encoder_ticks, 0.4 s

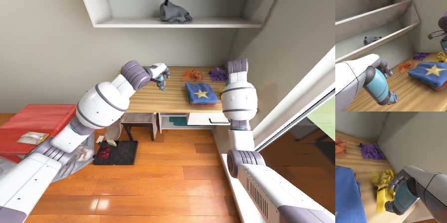R joints 68 13 1 90 -16 -97 36, 866 -425 886, 4 -5 -100, 66 -75 6, 42, tips 21 27 153, 30 90 154, 6 90 154. L joints 76 32 -43 116 23 -67 43, 798 16 1004, 41 -25 -87, -85 23 -47, 60, tips 21 -18 153, 30 -98 155, 6 -98 155. Torso joints 399. Base. Head 0 46. Camera 229 -1 1350, 69 0 -72, 0 -100 0
2825,2200,2063,3067,1863,947,2452,42,21,27,153,30,90,154,6,90,154,2914,2407,1564,3373,2314,1284,2540,60,21,-18,153,30,-98,155,6,-98,155,399,0,0,2048,2048,2572

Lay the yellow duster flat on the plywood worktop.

2820,2183,2071,3018,1823,954,2516,42,21,27,153,30,90,154,6,90,154,2914,2408,1564,3373,2314,1284,2540,60,21,-18,153,30,-98,155,6,-98,155,399,0,0,2048,2049,2572
